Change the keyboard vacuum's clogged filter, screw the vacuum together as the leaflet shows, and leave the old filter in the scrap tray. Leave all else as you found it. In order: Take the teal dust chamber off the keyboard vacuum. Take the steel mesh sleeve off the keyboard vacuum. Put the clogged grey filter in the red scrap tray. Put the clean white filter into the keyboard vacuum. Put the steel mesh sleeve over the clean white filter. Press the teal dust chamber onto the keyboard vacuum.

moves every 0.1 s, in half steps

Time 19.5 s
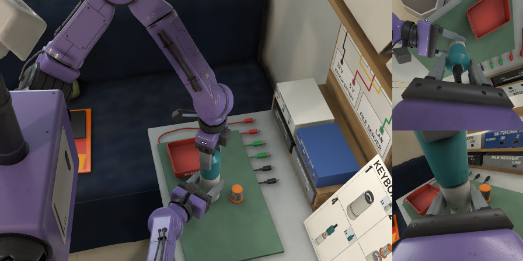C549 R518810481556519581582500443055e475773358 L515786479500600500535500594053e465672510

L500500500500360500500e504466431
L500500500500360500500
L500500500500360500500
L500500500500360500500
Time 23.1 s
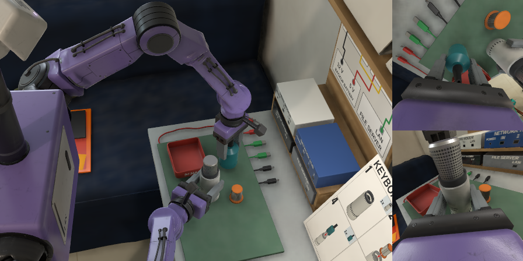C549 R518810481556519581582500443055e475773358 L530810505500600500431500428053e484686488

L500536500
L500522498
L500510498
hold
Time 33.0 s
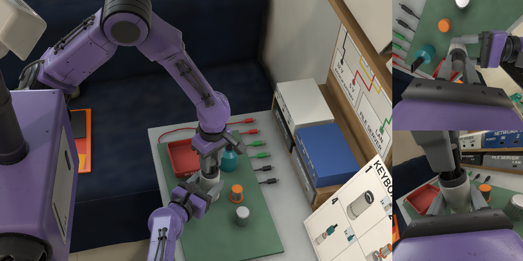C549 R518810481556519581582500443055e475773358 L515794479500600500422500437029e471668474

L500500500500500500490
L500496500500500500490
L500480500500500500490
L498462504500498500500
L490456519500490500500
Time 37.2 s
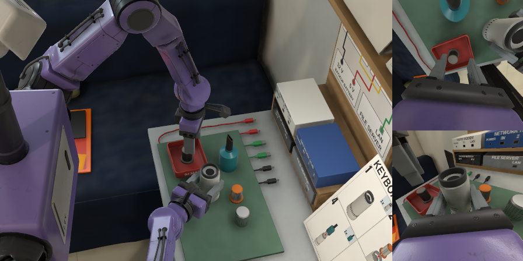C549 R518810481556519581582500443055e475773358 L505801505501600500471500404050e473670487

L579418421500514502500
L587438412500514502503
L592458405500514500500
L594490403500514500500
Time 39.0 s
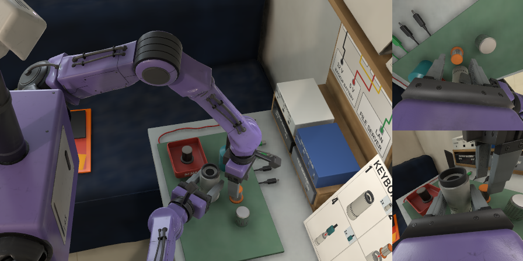C549 R518810481556519581582500443055e475773358 L535811475500600500452500412057e486689467

L498534504
L496548504
L498548502
L498534500
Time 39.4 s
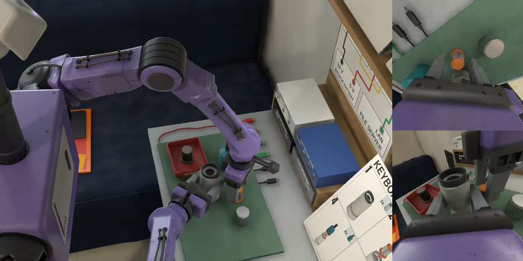C549 R518810481556519581582500443055e475773358 L535818475500600500452500412057e488693468

L500518500500500500460
L500504500500500500460
L500500500500500500460
L500500500500500498471
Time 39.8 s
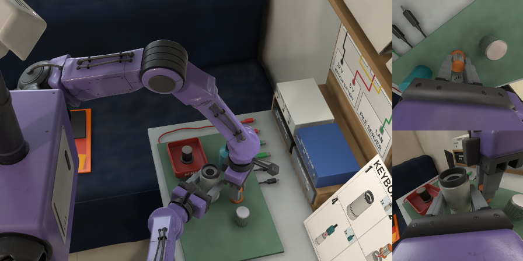C549 R518810481556519581582500443055e475773358 L535820475500600500452500412029e488695468

L500496502
L500472502
L499444506500506500500
L497418514500532502500
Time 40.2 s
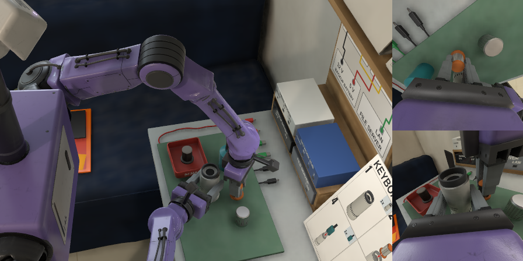C549 R518810481556519581582500443055e475773358 L535815476501600500450500413029e487692468

L496404524500564502500e467428539
L497412530500598502500e469434557
L497428532500620500500e472446569
L495442533500630500500e474458573
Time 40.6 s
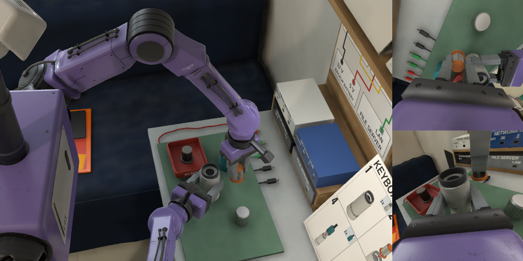C549 R518810481556519581582500443055e475773358 L534801481500600500412500452029e482681476

L495448535500634500500e473466577
L493452537500636500500e471472581
L491454539500636500500e469476583
L487456539500636500500e465480585
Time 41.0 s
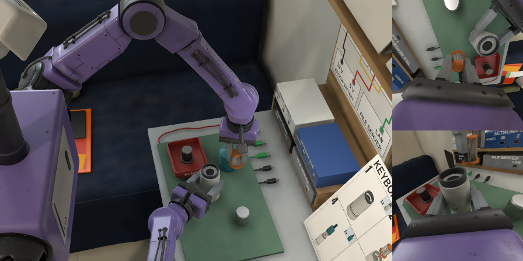C549 R518810481556519581582500443055e475773358 L533793487501600500404501527029e477676489

L485456539500636500500e462484588
L479458538502636500500e458488588
L473462535502636500500
L464468521502636500500
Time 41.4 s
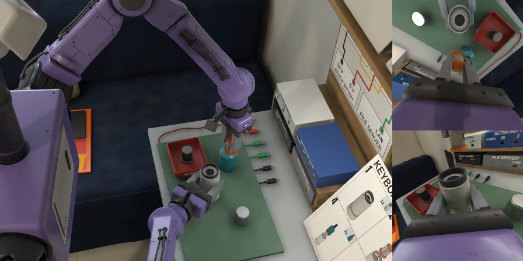C549 R518810481556519581582500443055e475773358 L529786493501600500451501587029e470673503

L456474506500636502500
L454486484500636502500e462508564
L457496468500634502500e473516555
L457508448500620500500e487516535
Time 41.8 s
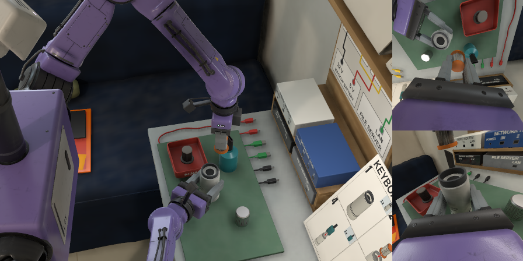C549 R518810481556519581582500443055e475773358 L522784490500600500525500597029e464674514

L456516436500600500500e499512514
L460526433500566500500e512508495
L469528441
L481522462
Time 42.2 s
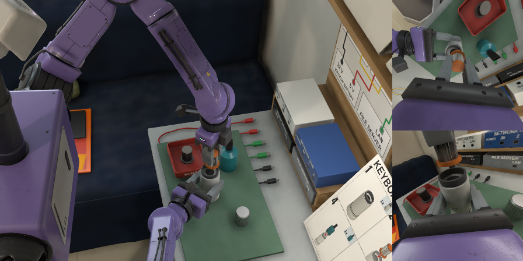C549 R518810481556519581582500443055e475773358 L516788480500600500559500581029e465675515

hold
hold
hold
L500500498
hold
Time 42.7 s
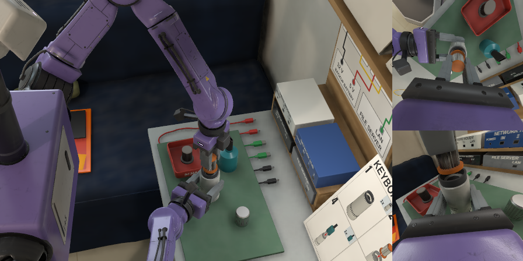C549 R518810481556519581582500443055e475773358 L515789479500600500559500581029e466675513

L500502500500502500500
L500508500500506498500
L500512500500520498500
L500510500500536500500
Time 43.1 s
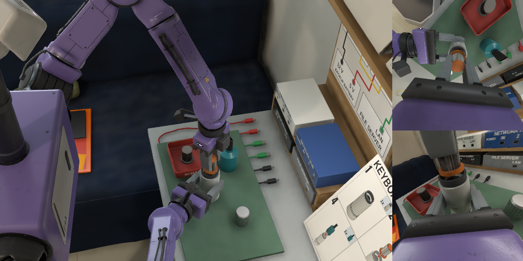C549 R518810481556519581582500443055e475773358 L515790479500600500562500579029e466676514

L500508500500554500500
L500506500500564500500
L500508500500572500500e501528530
L500512500502574500500e503532530
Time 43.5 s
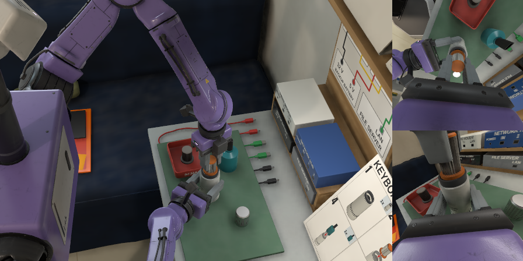C549 R518810481556519581582500443055e475773358 L515791479500600500584500554029e467680517

L500514500502568500500
L500516500500558498500
L500512500500542498500
hold
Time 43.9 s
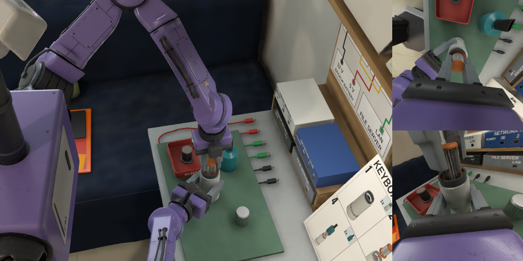C549 R518810481556519581582500443055e475773358 L515793479500600500598500521029e467684521

L500502500500510500500
L500502500
hold
hold
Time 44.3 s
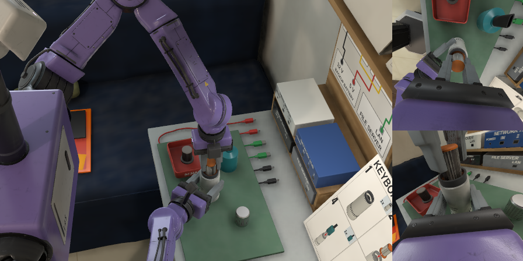C549 R518810481556519581582500443055e475773358 L515794479500600500599500517029e467685521

L500502500500500500521
hold
hold
hold
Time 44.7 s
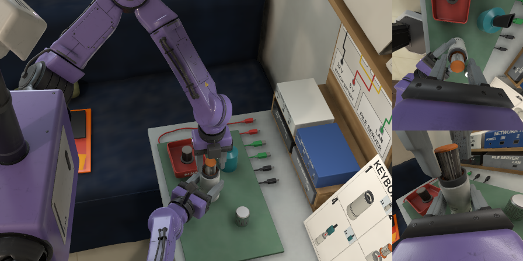C549 R518810481556519581582500443055e475773358 L516794479500600500599500517050e467685521

L500496500
L500476500
L504454496500502500500
L518440480500504500500
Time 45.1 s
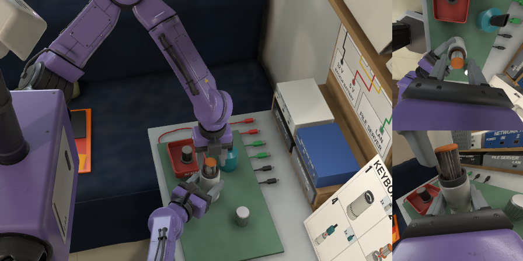C549 R518810481556519581582500443055e475773358 L516790478500600500599500516050e466683521

L537442461500506500505
L561468436500508500500
L579502417500508500505e570524431
L584544410500510500500
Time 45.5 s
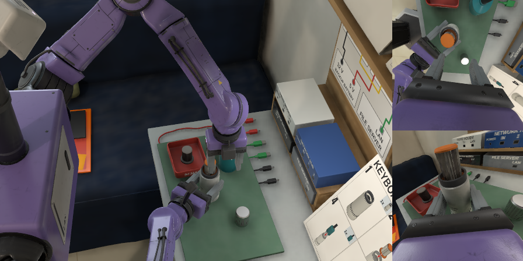C549 R518810481556519581582500443055e475773358 L526785468500600500599500512060e471682515

L579576415500510500500
L562604432500510500500
L546618450498510498500
L529610467498508498500
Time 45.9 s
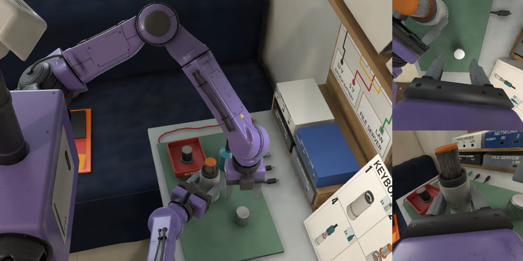C549 R518810481556519581582500443055e475773358 L536801458499600500600501507060e484694502

L517592482498508498503
L507558493
L502532498
hold
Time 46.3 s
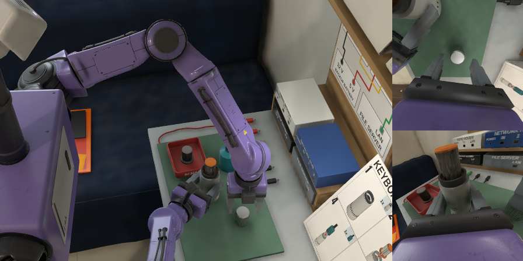C549 R518810481556519581582500443055e475773358 L537811456500600500600500504063e488702498

hold
L500500500
Le500504504
hold
hold
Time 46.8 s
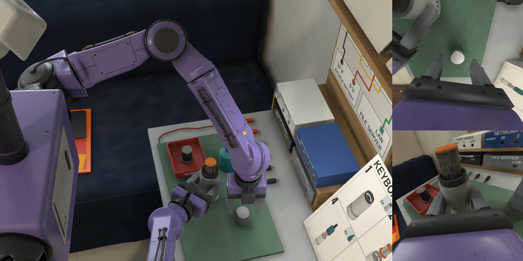C549 R518810481556519581582500443055e475773358 L537811456500600500600500504063e488702498

hold
L500518500
L500534502
L500548502
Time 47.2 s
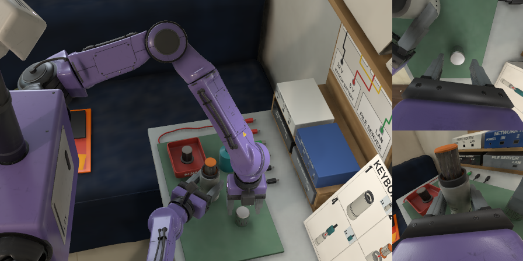C549 R518810481556519581582500443055e475773358 L537813456500600500600500504063e489704498

L500546502
L498534500
L500518500502500498460
L498506500502500500460
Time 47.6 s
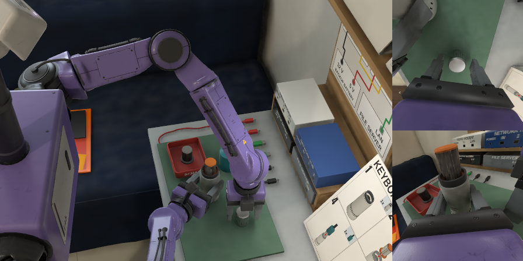C549 R518810481556519581582500443055e475773358 L537819456500600500600500504051e490708496

L500502500500500500460
L500500500500500500490
L500496500500500500490
L498470502500500500490
